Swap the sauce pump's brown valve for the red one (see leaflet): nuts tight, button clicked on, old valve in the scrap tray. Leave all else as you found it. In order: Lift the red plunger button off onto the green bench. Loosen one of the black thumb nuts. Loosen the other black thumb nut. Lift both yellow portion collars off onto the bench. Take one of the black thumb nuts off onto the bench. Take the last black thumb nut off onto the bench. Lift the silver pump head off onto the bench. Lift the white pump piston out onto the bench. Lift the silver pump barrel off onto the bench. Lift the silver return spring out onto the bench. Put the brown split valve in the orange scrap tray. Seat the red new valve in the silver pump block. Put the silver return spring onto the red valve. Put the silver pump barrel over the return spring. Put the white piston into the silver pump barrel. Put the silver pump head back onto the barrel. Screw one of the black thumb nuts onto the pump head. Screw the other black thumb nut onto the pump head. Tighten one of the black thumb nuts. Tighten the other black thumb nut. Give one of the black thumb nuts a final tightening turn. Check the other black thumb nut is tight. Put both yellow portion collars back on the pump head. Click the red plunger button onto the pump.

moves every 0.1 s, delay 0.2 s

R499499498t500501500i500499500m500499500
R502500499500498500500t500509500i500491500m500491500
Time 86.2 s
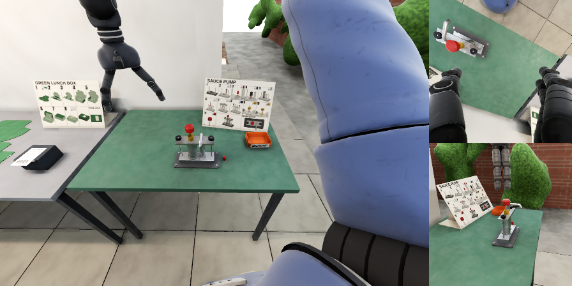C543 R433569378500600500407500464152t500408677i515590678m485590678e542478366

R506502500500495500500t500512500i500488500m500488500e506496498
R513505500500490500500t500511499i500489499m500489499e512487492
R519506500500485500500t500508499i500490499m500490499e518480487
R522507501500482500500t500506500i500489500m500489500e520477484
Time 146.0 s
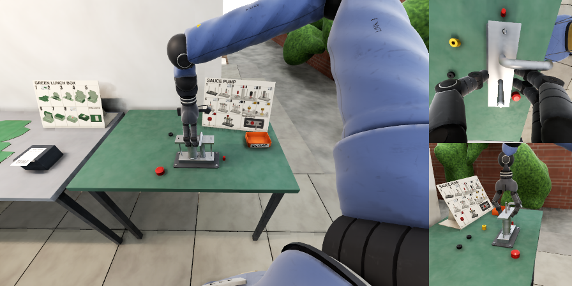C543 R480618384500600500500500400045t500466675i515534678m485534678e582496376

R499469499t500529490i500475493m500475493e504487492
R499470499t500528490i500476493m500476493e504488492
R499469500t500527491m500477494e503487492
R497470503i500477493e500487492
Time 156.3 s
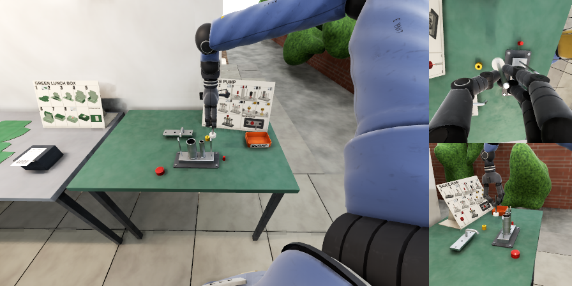C543 R502617408500599489500489401000t500489676i515512678m485504676e596497373

R505531503e501519508
R501519500e500512505
R499509499
hold
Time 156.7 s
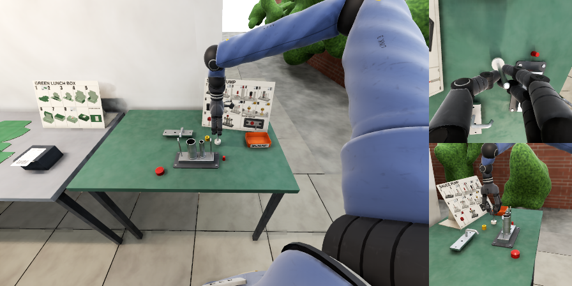C543 R507633413500599489500489401000t500489676i515512678m485504676e598506376

hold
R500499498
hold
Rt500504499i500494498
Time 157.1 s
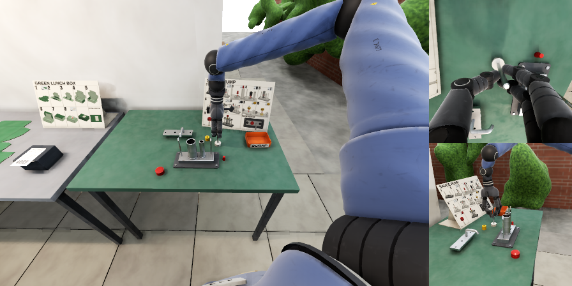C543 R507636414500599489500489401000t500489676i515512678m485504676e597508377

Rt500501500i500498500
Rt500499500i500501500m500501500
Rt500498500i500502500m500503500
Rt500497499i500503499m500504500
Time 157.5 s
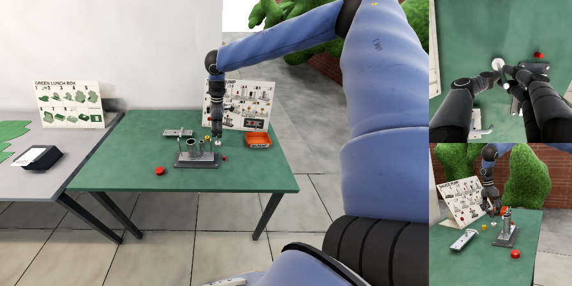C543 R507636413500599490500490401000t500488676i515512678m485504676e598508377

Rt500496500i500504500m500505501
Rt500489500i500511500m500515501
Rt500491501i500508501m500515502
Ri500505500m500512501
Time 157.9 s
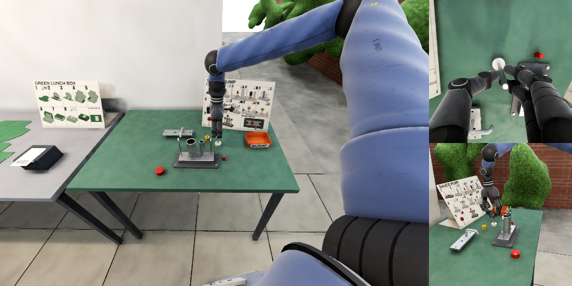C543 R507636413500599490500490401006t500484676i515516678m485508676e598508377

Rt500498500m500506501
Rt500499500
Rt500499500i500501500
Rm500501500
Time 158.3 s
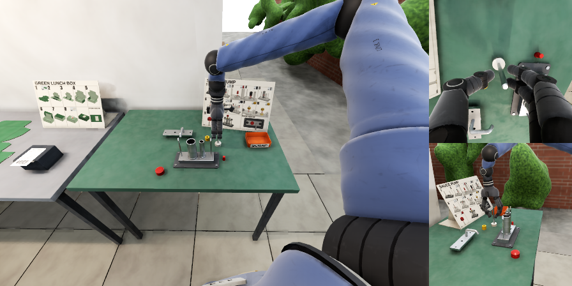C543 R507636413500599490500490401025t500475676i515523678m485523678e598508377

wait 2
R499490499t500491500i500508500m500509500
R499480499t500484500i500516500m500516500
R500467499
R499457497m500509500e503480490
R493454492501500500500t500497500e499477489
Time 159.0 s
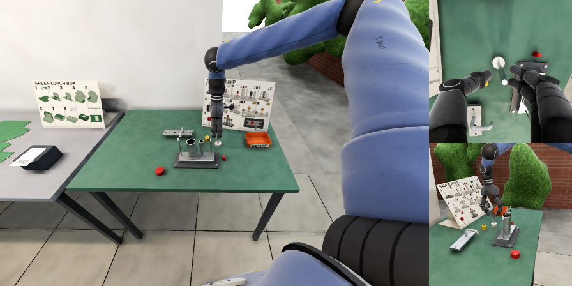C543 R507632413500599490500490401041t500467677i515531678m485531678e598506376

R486458486e495479491
R477467478502500500500e490483495
R470477472503500499500e485487498
R466485467503500499500e481491501
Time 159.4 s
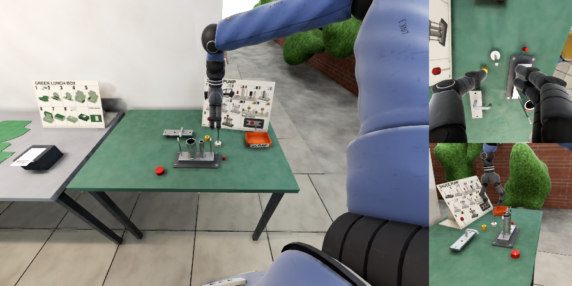C543 R504613410500600491500491400057t500459676i515539678m485539678e599496371

R464491466503500500500e479493502
R464498465503500500500e477496505
R466506466502500500500e475500507
R471517472502500501500e477506509
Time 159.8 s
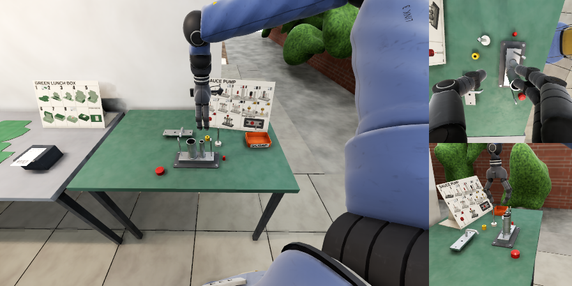C543 R490606397500600496500496400058t500459676i515539678m485539678e591490370

R479526480
R489531489501500501500
R496531496
R500531498
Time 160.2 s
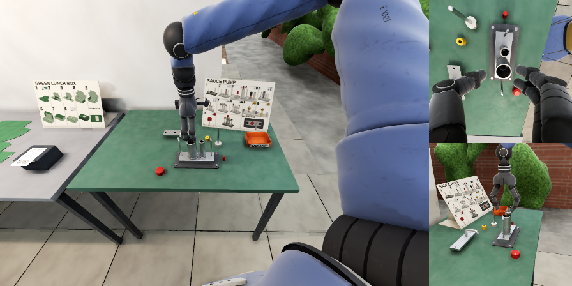C543 R478614386500600500499500400058t500459676i515539678m485539678e580491374

R500528498e496518509
R499518498500500500500
R499507499
hold
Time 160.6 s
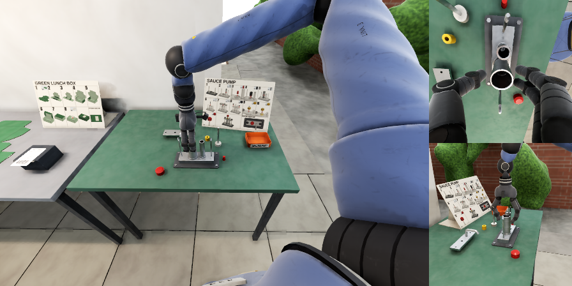C543 R477628384500600500499500400058t500459676i515539678m485539678e577499378

hold
hold
hold
Rt500508500i500491500m500492500
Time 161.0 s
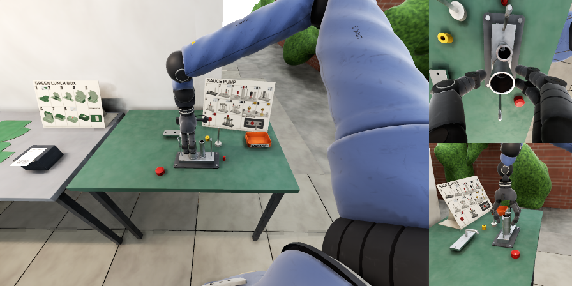C543 R477630385500600500499500400058t500459676i515539678m485539678e576500379

Rt500512500i500488500m500488500
Rt500511500i500489500m500489500
Rt500509498i500493498m500493499
Rt500518494i500485496m500486496
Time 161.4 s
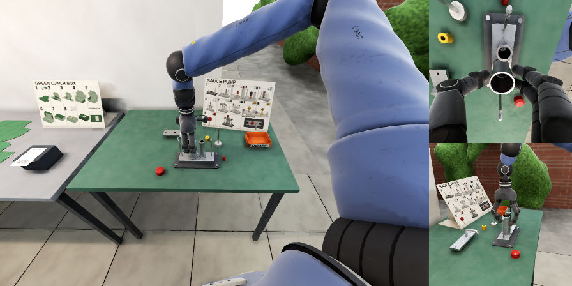C543 R477630385500600500499500400041t500468677i515531678m485531678e576500379

Rt500524491i500481494m500482494
R500494498t500522491
R500484498t500522492i500481494m500483495
R499473499t500521493i500482495
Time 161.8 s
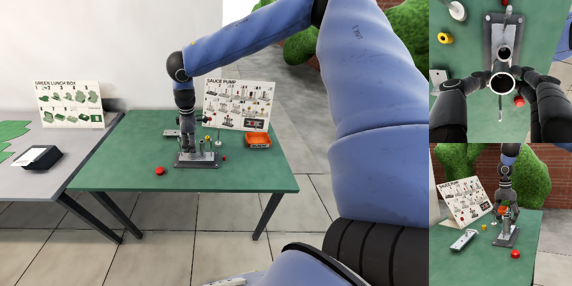C543 R477630384500600500499500400034t500472676i515528678m485528677e576500379

R499463499e506482490
R497459500e504479488
R493460503e499481490
R483470511t500519494i500483495m500485496e487488496
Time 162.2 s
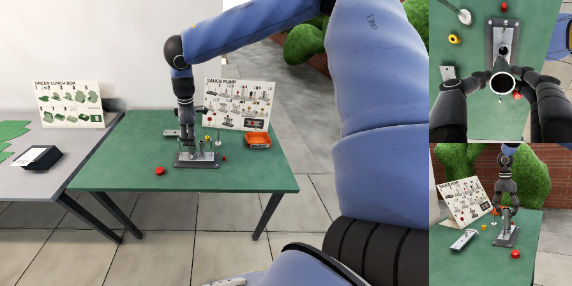C543 R477617385500600500499500400033t500472676i515528678m485527677e579495375

R469485521t500518494i500484495m500486496e471496502
R461500527t500517494i500485495m500487496e460505507
R459510528t500516495i500486496e457511510
R462519526m500488497e459516511
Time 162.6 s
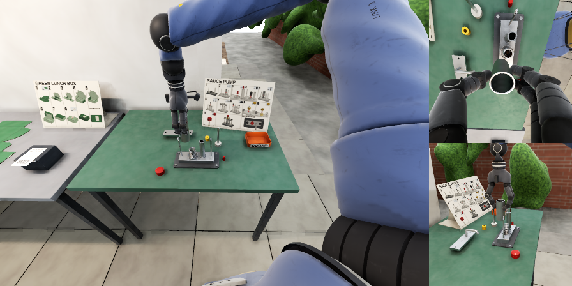C543 R467608392500600500499500400034t500472676i515528678m485527678e572488373

R466525524e462520511
R469531522501500501500t500515495e465524511
R473537518i500487496e469529512
R481540513e476531512
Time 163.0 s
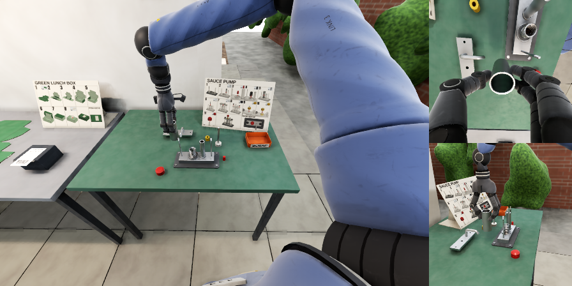C543 R451617404501600499499499400034t500472676i515528678m485528678e553494377

R490539506m500489497e486527510
R498528501e494519507
R500516498
R500505498
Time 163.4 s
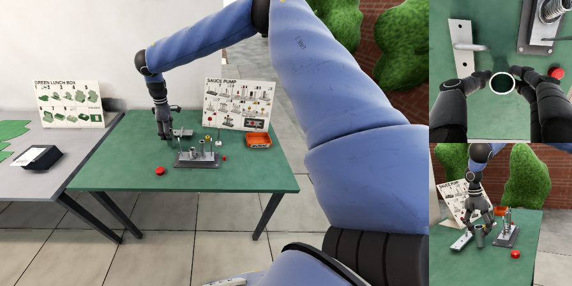C543 R444635409501600499499499400034t500472676i515528678m485528678e542505381

hold
hold
Rt500514496i500488497
hold
R500499499
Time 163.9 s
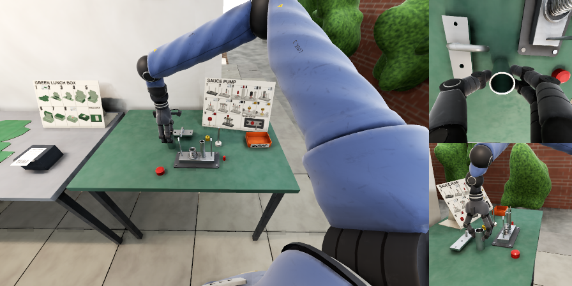C543 R444638409500600500499500400034t500472676i515528678m485528678e542508382

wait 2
R500500499t500507498i500494499m500495499
Rt500499500i500499500m500499500
Rt500498500i500501500m500501500
Rt500498500i500503500m500503500
Rt500497500i500504500m500504500
Rt500492500i500508500m500508500
Rt500491500i500508500m500509500
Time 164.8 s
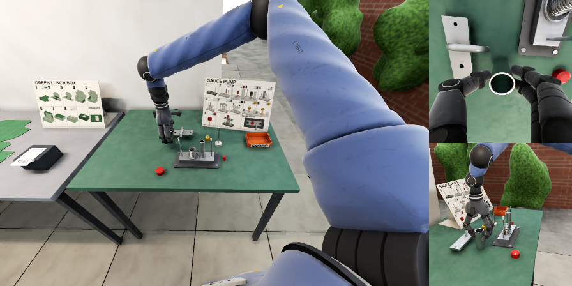C543 R444638409500600500499500400039t500469676i515531678m485530678e542508382

hold
hold
Rm500501500
hold
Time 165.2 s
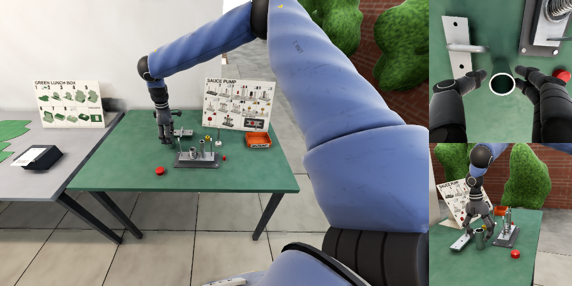C543 R444638409500600500499500400057t500460676i515539678m485539678e542508382

hold
R499490499t500501500i500499500m500499500
R499479499t500510498i500492498m500492498
R500464498t500503500i500496500m500496500
R502454497t500509499i500492499m500493499
R511453490t500519495i500484497m500484497e514473489
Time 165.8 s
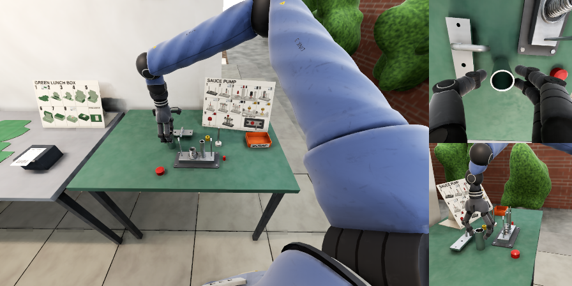C543 R444634409500600500499500400053t500462676i515537678m485537678e543506381

R521458484t500498501i500501501m500500501
R529469477499500499500t500492502i500506501
R535480473498500499500
R538493470m500504500e540495497
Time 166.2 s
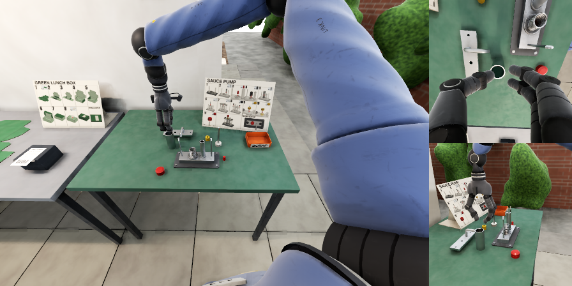C543 R449614405499600501500501400028t500476674i515526676m485526676e551494377

R539504469498500500500e540501498
R536517472e535510502
R531527476498500499500e527516505
R523538481e517523509
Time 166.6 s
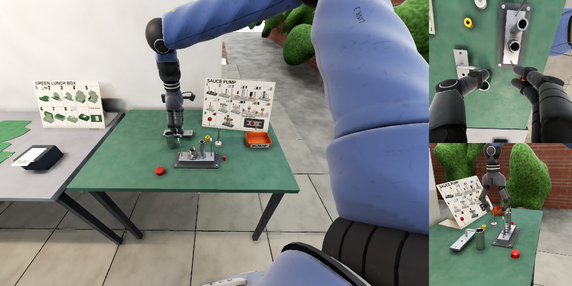C543 R466611393499600499499499400048t500464677i515535678m485534678e569491375

R514544487e508527512
R507541493e501526512
R502535497499500500500e497523511
R500520498
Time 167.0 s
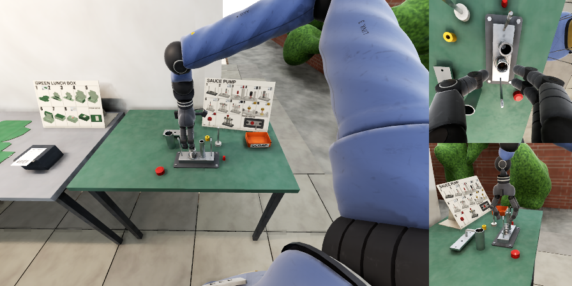C543 R476627385500600498499498400048t500464677i515535678m485535678e577499378

R500507498
R500501498
hold
hold
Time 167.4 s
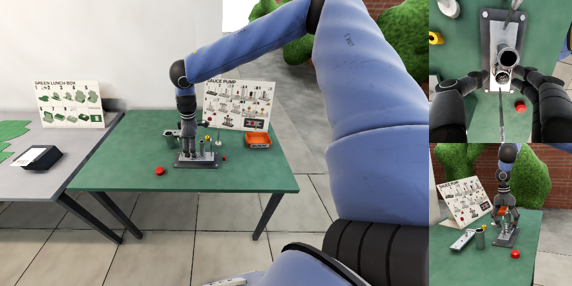C543 R477637385500600497499497400048t500464677i515535678m485535678e576505381

hold
hold
hold
R499498499
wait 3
Rt500508500i500492500m500492500
Rt500512500i500488500m500488500
Rt500507500i500493500m500493500
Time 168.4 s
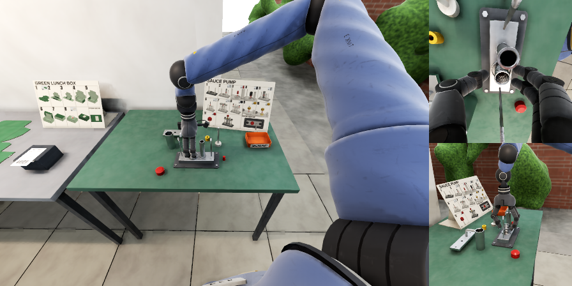C543 R477638385500600497499497400048t500464677i515535678m485535678e576505381

Rt500509497i500493498m500493498
Rt500502500i500497500m500497500
Rt500508498i500494499m500493499
Rt500519493i500485495m500485495
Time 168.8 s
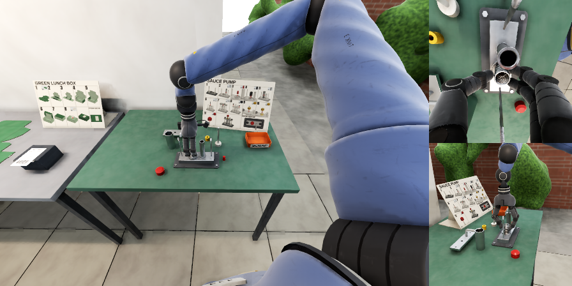C543 R477638385500600497499497400028t500475676i515525678m485525678e576505381

Rt500528487i500479492m500479492
R499494498t500523490i500483493m500482493
R499487498t500520492i500484495m500484495
R500477499t500518493i500485495m500485495
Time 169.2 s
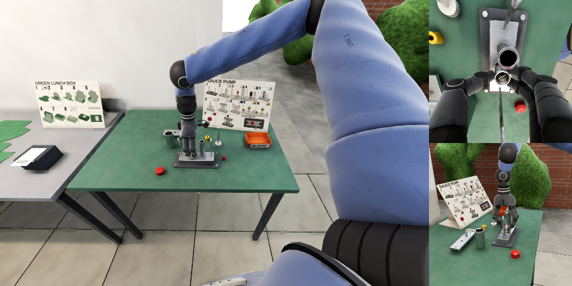C543 R477638385500600497499497400022t500478675i515522677m485522677e576505381

R500467499t500517494i500486496m500486496
R500465505t500516495i500487496m500487496e504482491
R500471515t500515495i500488496
R500483526t500513495i500489496m500489496
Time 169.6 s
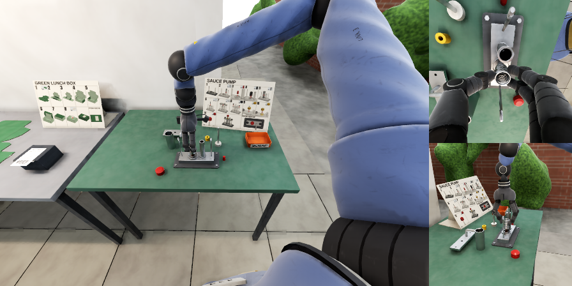C543 R477628385499600497499497400022t500478675i515523677m485523677e578501378

R501499537t500511496i500491497m500491497
R502513542t500510497i500492498m500492498e492511506
R502522540t500509497i500493498
R501528533t500508497m500493498
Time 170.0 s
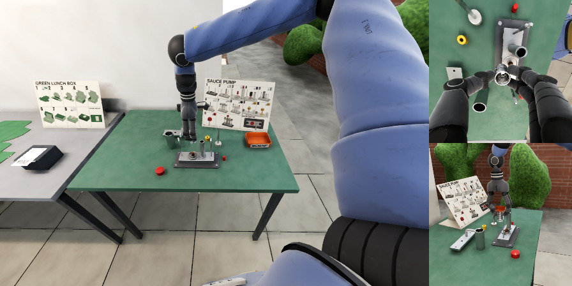C543 R478621396500600496499496400023t500478676i515523677m485523678e578498378

R501533526i500494498
R501535517t500507497m500494498
R501532507t500507498i500495499e494518508
R500523501e495514506
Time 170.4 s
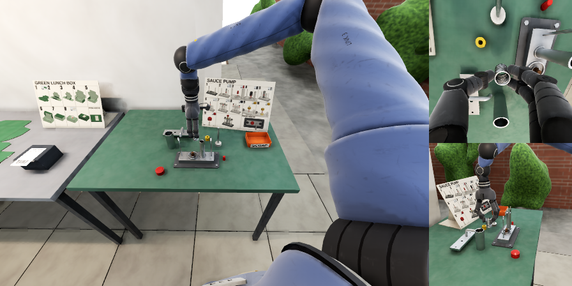C543 R478634412500600496499496400023t500477676i515523678m485523678e574505381

R499511498t500508497i500494498
R499504498
Rt500507497
R500499499
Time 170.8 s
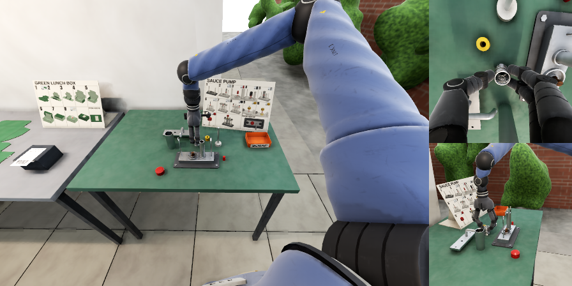C543 R479645414500600496499496400024t500477676i515523678m485523678e572511384

Rt500509497m500493498
Rt500511497i500492498m500492498
Rt500505498i500496499m500496499
Rt500499500i500500501m500500501
Rt500498500i500501500m500501500
Rt500497500i500503500m500503500
Rt500496500i500504500m500504500
Rt500492500i500509500m500508500
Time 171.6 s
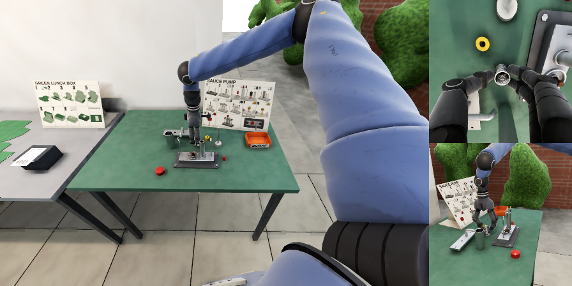C543 R479645414500600497499497400027t500475676i515524678m485524678e572512384

Rt500491500i500509500m500509500
Ri500506500
Ri500503500
Rm500501500
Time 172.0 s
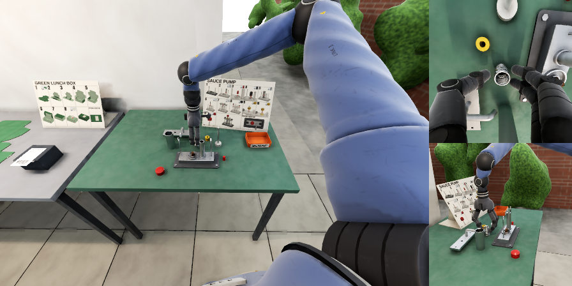C543 R479645414500600497499497400044t500466676i515533678m485533678e572512384

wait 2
R499491499t500507501i500492500m500491500
R499480498t500511501i500488500m500488500
R499467496t500501500i500499500m500499500
R499459491t500510497i500492498m500492498e504478491
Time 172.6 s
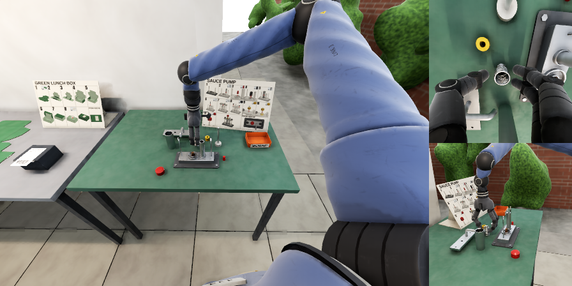C543 R479644414500600497499497400045t500466676i515533678m485533678e573511383

R497463477t500504500i500496500m500496500
R495473463501500499500t500512497i500490498m500490498
R495486455t500522491i500483494m500482494
R494498453501500500500t500504499i500497499m500497499e501497498
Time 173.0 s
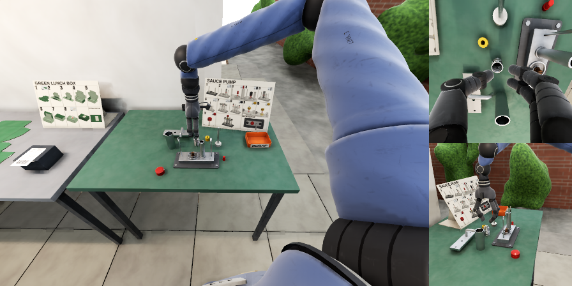C543 R478629409499600497500497400025t500476675i515524677m485523677e575502380

R495513456501500500500t500491504i500506503m500506503e497504502
R495523462i500510504
R496529476m500506502
R498529489500500500500
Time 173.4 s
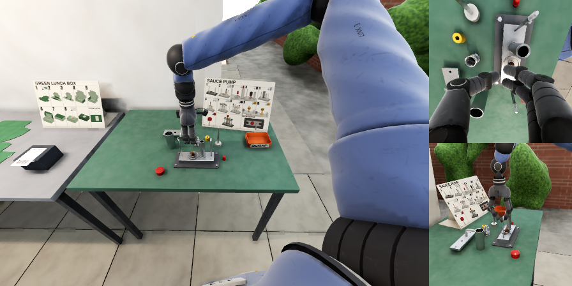C543 R476628390500600500499500400010t500484674i515517676m485517676e576500379

R500520496
R500510498
hold
hold
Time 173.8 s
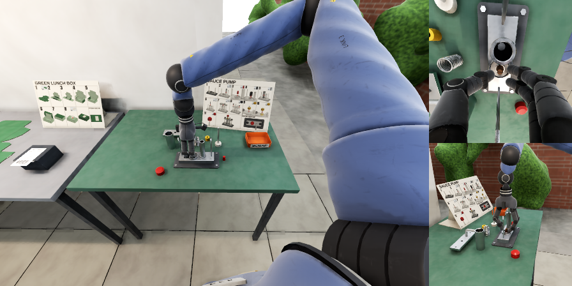C543 R475640383500600500499500400024t500476677i515522678m485522678e573507382

hold
hold
hold
Rt500505500i500495500m500495500
hold
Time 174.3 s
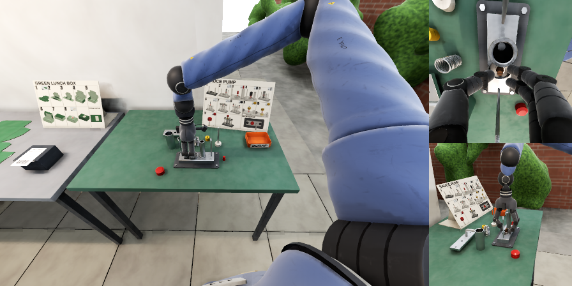C543 R475641384500600500499500400024t500476677i515522678m485522678e573507382

Rt500505500i500495500m500495500
Rt500505500i500495500m500494500
Rt500505500i500495500m500494500
Rt500505500i500495500m500494500
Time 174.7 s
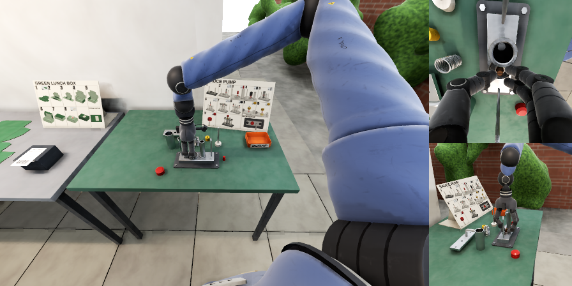C543 R475641384500600500499500400013t500482677i515517678m485517678e573507382

Rt500505500i500495500m500494500
Rt500500499i500500499m500494500
Rt500503499i500498499m500499499
Rt500505497i500495498m500498498
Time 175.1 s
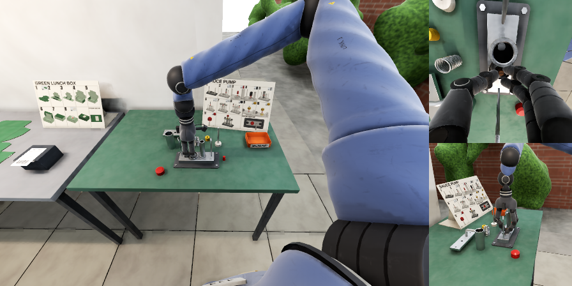C543 R475641384500600500499500400004t500486677i515514679m485510679e573507382

Rt500508497i500493498m500497498
Rm500497498
hold
R499494498i500492497
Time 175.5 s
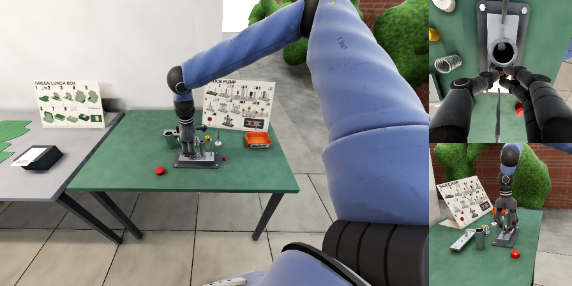C543 R475641384500600500499500400000t500488676i515514678m485507677e573507382

R499485498e502491496
R500471499e506483492
R502456500t500503499i500493498m500502501e511477488
R506449501500502500500t500501500i500495499m500503502e516475486
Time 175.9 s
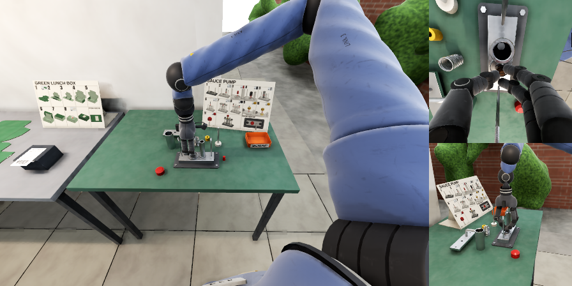C543 R475637383500600500499500400000t500488676i515514678m485505675e573505381

R512449503500504499500t500502499i500494498m500502501e520476485
R519452507499507499500t500504498e525480484
R527457510499510499500t500505498i500494497m500499499e532485484
R535466513500512500500t500506498i500493497e537491485
